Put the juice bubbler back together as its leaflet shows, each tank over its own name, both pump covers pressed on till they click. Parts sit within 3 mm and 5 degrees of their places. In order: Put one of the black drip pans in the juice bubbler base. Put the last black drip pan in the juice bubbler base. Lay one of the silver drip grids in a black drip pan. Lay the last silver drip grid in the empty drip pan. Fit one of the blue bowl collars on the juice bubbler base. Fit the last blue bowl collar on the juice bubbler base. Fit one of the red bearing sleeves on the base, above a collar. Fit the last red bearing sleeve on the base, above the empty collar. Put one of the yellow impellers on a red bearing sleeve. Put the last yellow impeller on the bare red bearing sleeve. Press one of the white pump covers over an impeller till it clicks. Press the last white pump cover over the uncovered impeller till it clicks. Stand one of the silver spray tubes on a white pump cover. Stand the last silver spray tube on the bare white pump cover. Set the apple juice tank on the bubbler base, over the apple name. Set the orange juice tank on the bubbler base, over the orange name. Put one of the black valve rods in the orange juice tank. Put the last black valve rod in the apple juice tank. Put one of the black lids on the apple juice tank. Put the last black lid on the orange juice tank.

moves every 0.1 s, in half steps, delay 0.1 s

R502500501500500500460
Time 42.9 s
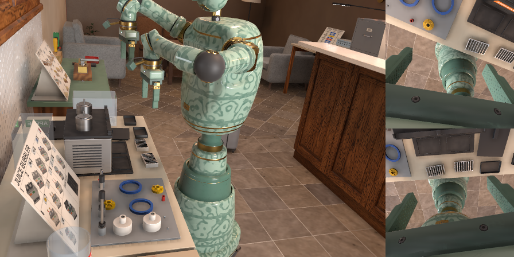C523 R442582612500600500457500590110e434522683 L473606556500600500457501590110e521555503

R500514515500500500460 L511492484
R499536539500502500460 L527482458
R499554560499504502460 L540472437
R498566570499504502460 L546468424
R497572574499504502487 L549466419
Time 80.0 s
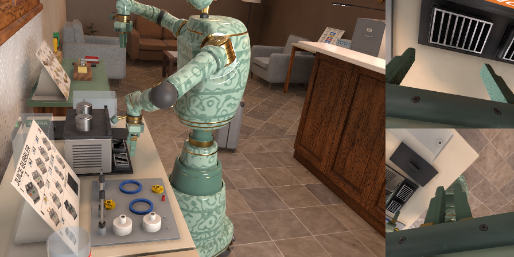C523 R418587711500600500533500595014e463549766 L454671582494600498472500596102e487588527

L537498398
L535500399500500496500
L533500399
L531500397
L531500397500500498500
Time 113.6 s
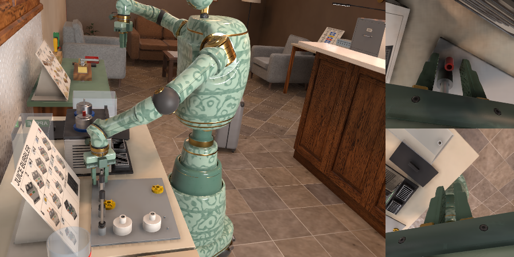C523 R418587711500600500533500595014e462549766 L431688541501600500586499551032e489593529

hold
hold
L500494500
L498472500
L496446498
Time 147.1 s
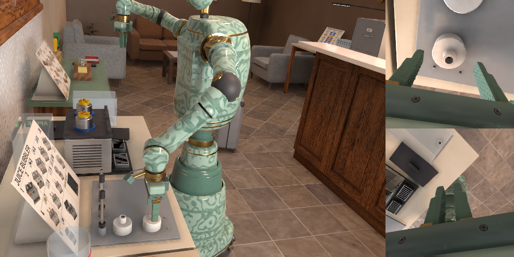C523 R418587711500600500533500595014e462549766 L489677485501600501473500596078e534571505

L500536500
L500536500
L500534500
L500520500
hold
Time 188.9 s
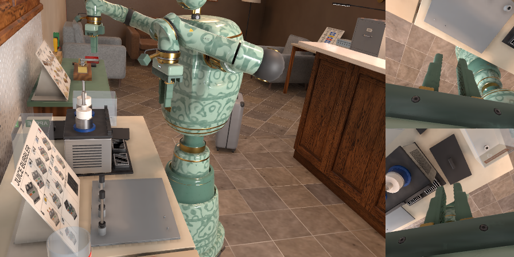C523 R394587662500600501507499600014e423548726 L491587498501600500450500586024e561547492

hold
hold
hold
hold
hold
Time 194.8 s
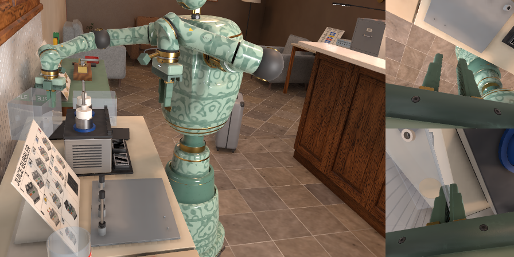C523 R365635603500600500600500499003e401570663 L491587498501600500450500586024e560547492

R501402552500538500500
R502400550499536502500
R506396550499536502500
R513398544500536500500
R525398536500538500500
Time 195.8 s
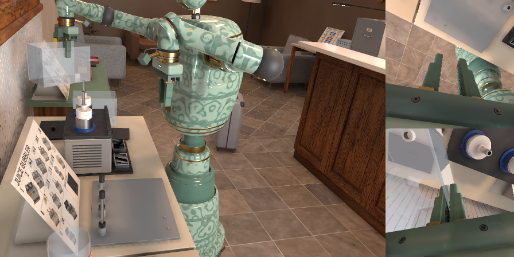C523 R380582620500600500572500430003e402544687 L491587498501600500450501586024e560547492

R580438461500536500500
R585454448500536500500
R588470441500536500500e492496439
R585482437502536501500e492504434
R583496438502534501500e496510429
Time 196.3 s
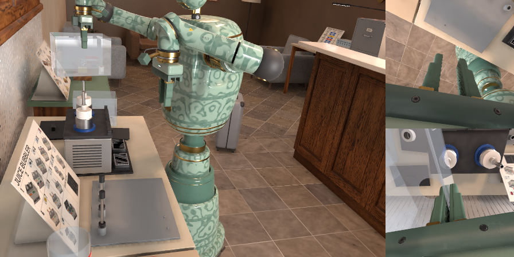C523 R402572606500600499542500409003e401542674 L491587498501600500450501586024e560547492

R574512445502530501500e498510439
R546536467502518501500e498520462
R517554490502506501500e496534490
R502566501e495540502
R499566502
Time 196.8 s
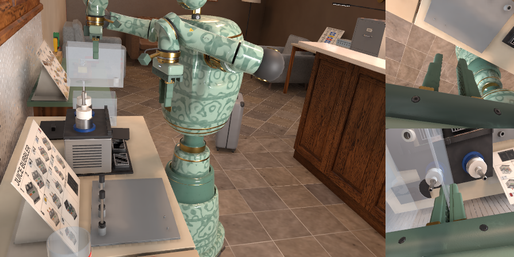C523 R412581598499600499528499404003e400547666 L491586498501600500450500586024e560547492

R502558501
R502546501
R501524503
R501506503
hold
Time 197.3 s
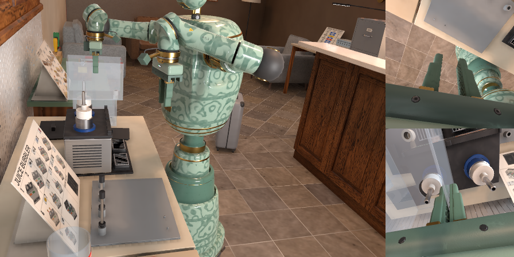C523 R412594598500600499528499404003e400556667 L491586498501600500450501586024e560547492

hold
R502510501
R500522500504502501500
R500524500
R503518499
R502516501
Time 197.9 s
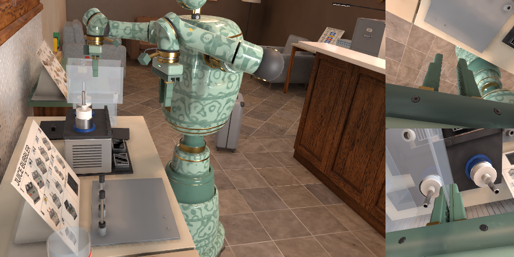C523 R412598598499600500527500404003e400559667 L491587498501600500450501586024e560547492

R501514503
R499512502
R502514501
R502518501
R502522501
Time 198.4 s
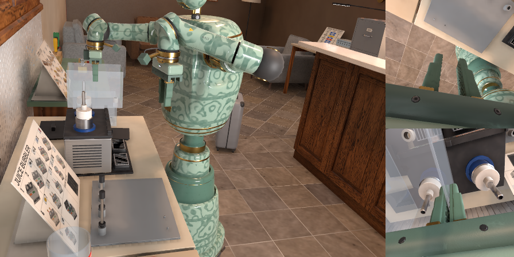C523 R412603598499600500528500404003e400562667 L491587498501600500450501586024e560547492

R499526502
R501530503
R501530503
R502530501
R502516501
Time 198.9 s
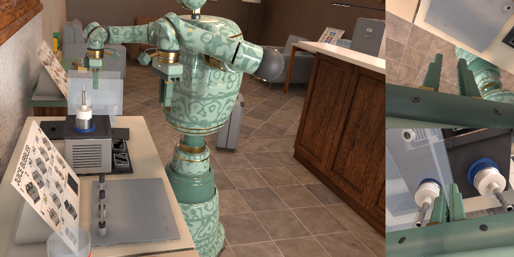C523 R412612598499600500528500404003e400568668 L491587498501600500450500586024e560547492

hold
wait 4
R501498503
hold
hold
R502496501
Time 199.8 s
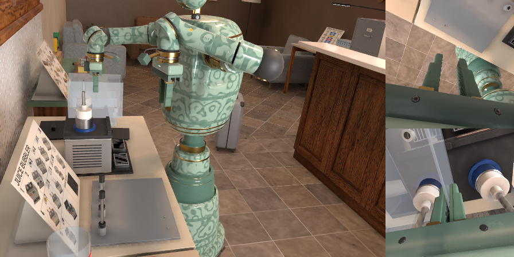C523 R412614598499600500528500404003e400568668 L491587498501600500450500586024e560547492

hold
R502498501499500502512
hold
R501498503502500501500
hold
R500500500
hold
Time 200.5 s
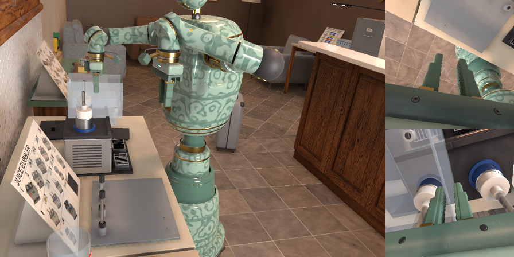C523 R413614598499600500528500404015e400568668 L491587498501600500450500586024e560547492

hold
R502476501500500500513
R502452501
R502442501500498500500
R501446503500496500500
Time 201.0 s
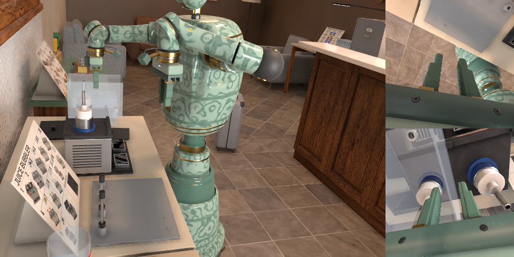C523 R413606598499600500528501404028e400563668 L491587498501600500450500586024e560547492

R497458514500484500500
R491472527500472500500
R490482537501464498500
R488488540501462498500
R487492542500462500500
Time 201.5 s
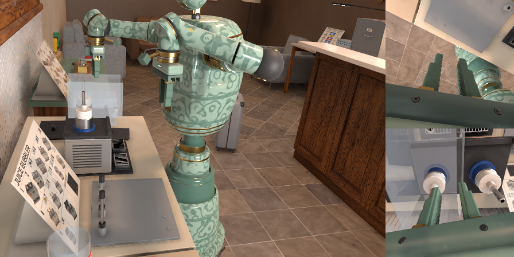C523 R410598605499600500552501415028e400556675 L491587498501600500450500586024e560547492

R490494541500464500500
R490494541500464500500
R489496543500464500500
R487496542500462500500
R487496542500464500500
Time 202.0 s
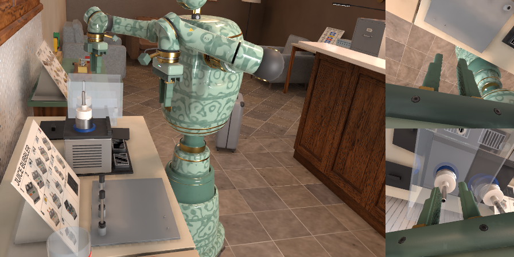C523 R407597616499600499578501438028e401554688 L491587498501600500450500586024e560547492

R489498543500464500500
R489500543500464500500
R487500542500462500500
R487502542500464500500
R488504540502464501500
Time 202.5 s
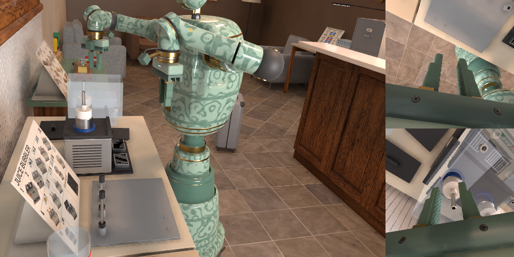C523 R404597627499600499594500465028e404552698 L491587498501600500450500586024e560547492

R488506540502464501500
R490508541500464500500
R490510541500462500500
R488514540500462500500
R489518539500464500500
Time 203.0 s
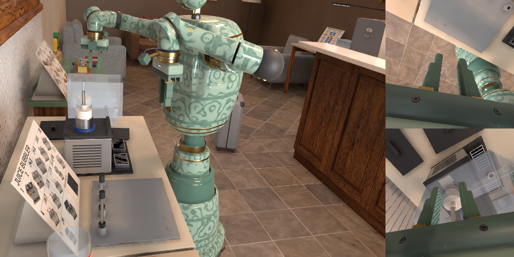C523 R401600638499600499600501500028e409552709 L491586498501600500450500586024e560547492

R490518537500464500500
R490520537502464501500
R490522537502464501500
R490522535500464500500
R492524536500462500500
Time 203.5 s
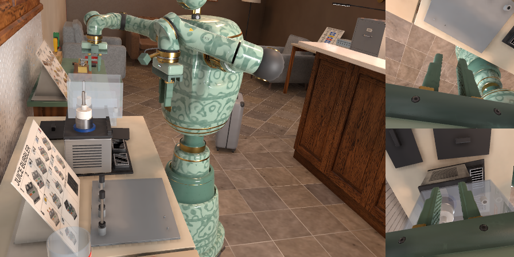C523 R398606649500600499593501538028e416554719 L491587498501600500450500586024e560547492

R491526533500462500500
R491526533502464501500
R491526533502464501500
R493526534500464500500
R493526534500464500500
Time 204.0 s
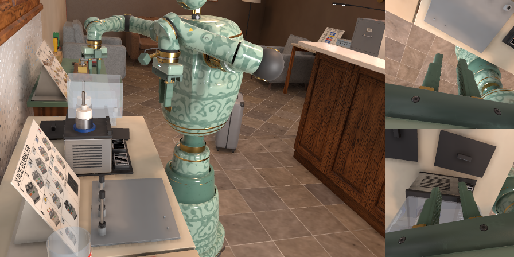C523 R395614658500600499574500568028e422556725 L491587498501600500450500586024e560547492

R491526533500464500500
R491526533500462500500
R491526533500462500500
R491526533499464502500
R493528534501464503500
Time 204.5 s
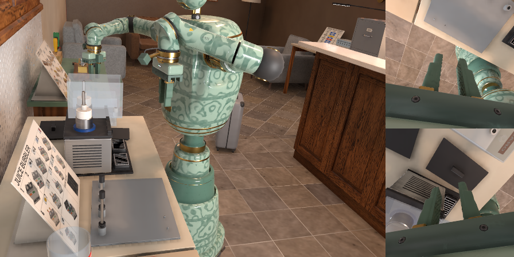C523 R393621667500600499546501589028e427558730 L491587498501600500450500586024e560547492

R494528532502464501500
R492528531500464500500
R492528531500464500500
R492528531500464500500
R492528531500462500500
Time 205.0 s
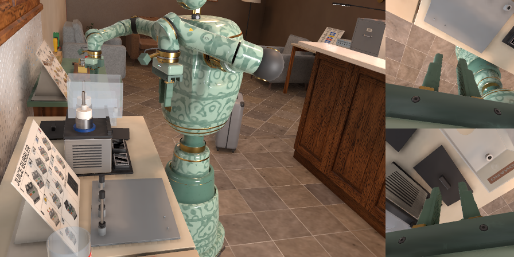C523 R391629675500600499512500599028e431559733 L491586498501600500450500586024e560547492

R492528531502462501500
R493530529501464503500
R493532527499464502500
R495532524500466500500
R495538517500476500500
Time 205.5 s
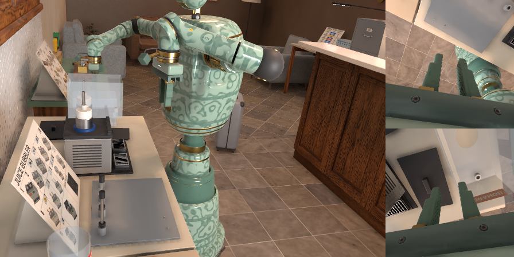C523 R389637682500600500481500598028e433559735 L491586498501600500450500586024e560547492

R499538508500486500500
R501524503
hold
R500500500
hold
R500504500
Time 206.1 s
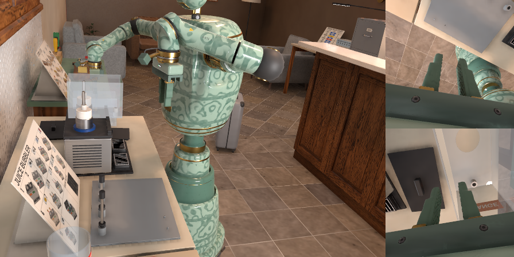C523 R388643684500600500472500596028e432560734 L491586498501600500450500586024e560547492

R501522496
R502542494
R501546496502500501500
R501540498
R502536501
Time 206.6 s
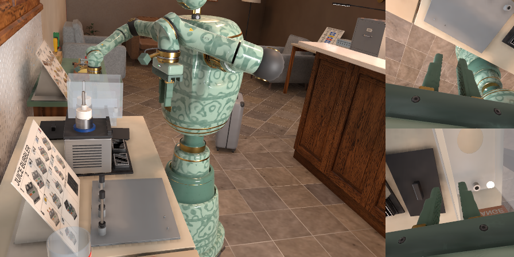C523 R388651683500600500472500596028e429562732 L491587498501600500450501586024e560547492

R502536501
R500536500
R500534500
R500520500
hold
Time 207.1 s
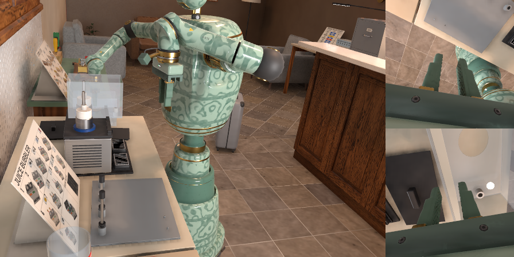C523 R389661683500600500472500596028e425565729 L491587498501600500450501586024e560547492

hold
R502500501500500500472
R500500500
hold
hold
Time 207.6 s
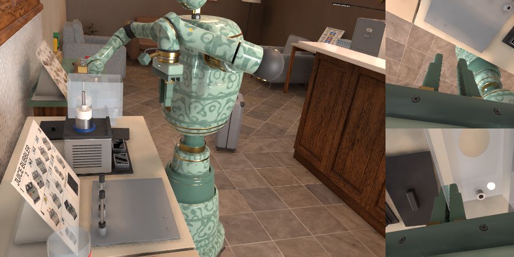C523 R389662683500600500472500596003e425565729 L491586498501600500450500586024e560547492

R500494500
R500474500
R501446496
R509422482
R513406467
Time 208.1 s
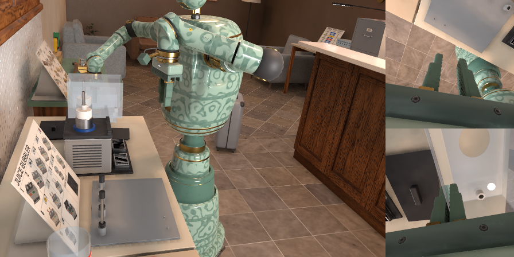C523 R389654682500600500472500596003e427563730 L491586498501600500450501586024e560547492

R514398458
R516398455
R519398454497498501500
R519400454
R519400452
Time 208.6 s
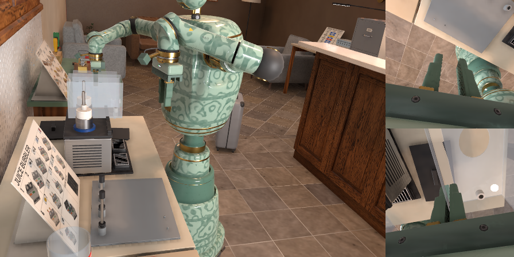C523 R393627671500600499471501596003e430559732 L491586498501600500450501586024e560547492

R518400449e473484481
R518400449e467476474
R520400450
R523400447
R522404446
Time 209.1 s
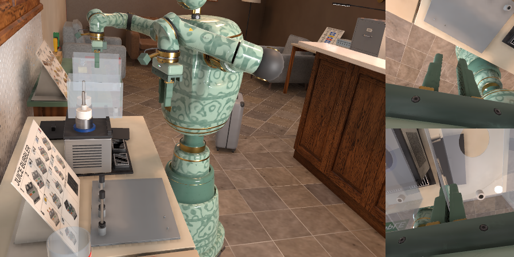C523 R399599656500600500472500596003e421553725 L491587498501600500450501586024e560547492

R523404442
R524406439
R528412436500498500500
R529418432
R530428424
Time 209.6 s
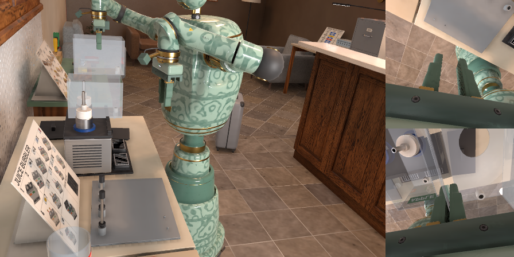C523 R406574640501600500471500596003e411541708 L491586498501600500450501586024e560547492

R532438416
R531452407
R529462400
R526474398
R522482397
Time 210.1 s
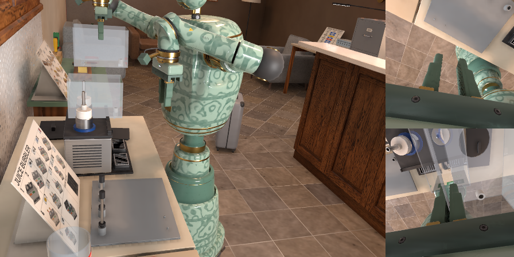C523 R413563617500600500471500596003e405533687 L491587498501600500450501586024e560547492

R521492394
R521502394
R521510394
R520518396
R520524396
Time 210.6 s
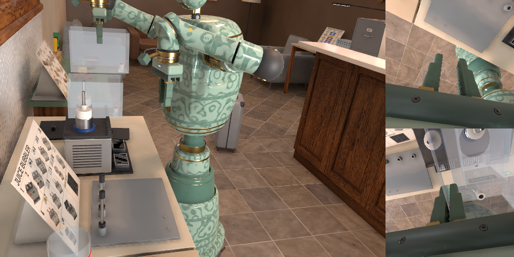C523 R419564585501600499471501596003e407529654 L491587498501600500450501586024e560547492

R519530398
R516538407e528522414
R514546422e525530426
R508556454e511536457
R500564483e494542483
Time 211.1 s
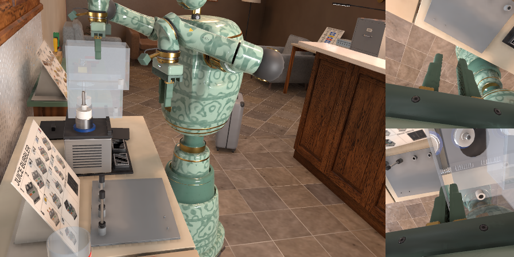C523 R424573563501600499471501596003e412533635 L491587498501600500450501586024e560547492

R497566501
R498568506
R499560504
R499548502
R501524503504500501500
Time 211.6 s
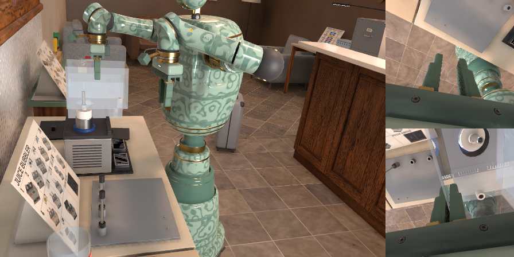C523 R423591562500600498471502596003e410545633 L491587498501600500450500586024e560547492

hold
R502496501
hold
R499498502
R497510501
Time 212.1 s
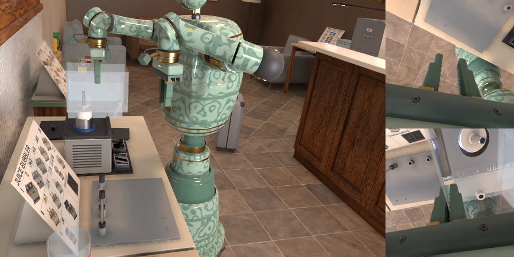C523 R424594562500600499471501596003e410547633 L491587498501600500450500586024e560547492

R496524500504502501500
R498526499
R500520500
R499516502
R499514502
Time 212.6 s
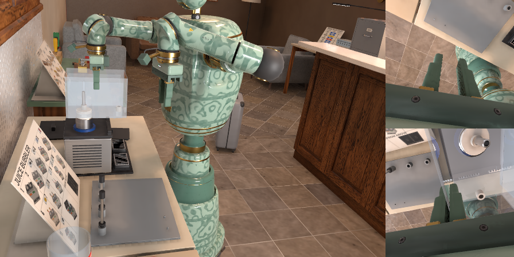C523 R423600562500600500472500596003e410551633 L491587498501600500450500586024e560547492

R501514503
R501514503
R501516503
R501520503
R502528501503500499500e501526498
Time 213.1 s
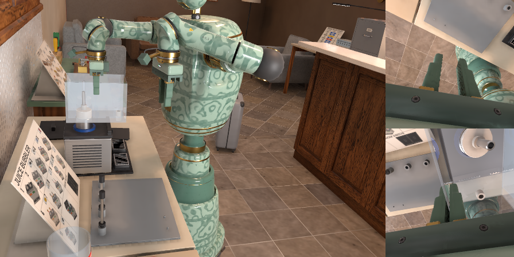C523 R423605562500600500472500596003e409553633 L491587498501600500450500586024e560547492

R502532501
R500534500
R501530503
R501518503502500501500
hold
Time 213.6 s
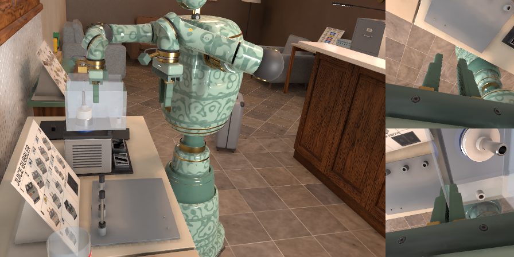C523 R422612561501600500472500596002e409559633 L491586498501600500450501586024e560547492

hold
hold
R503502503
R503492503
R503482503
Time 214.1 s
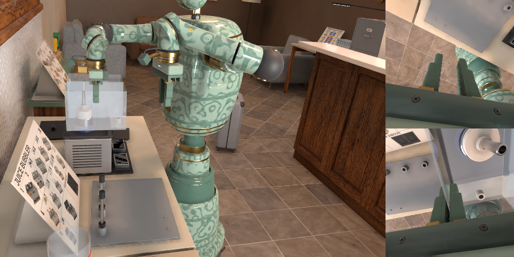C523 R423612562500600500472500596003e409559632 L491587498501600500450500586024e560547492

R502474501
R502480501
hold
R501496503
R501496503
R501494503
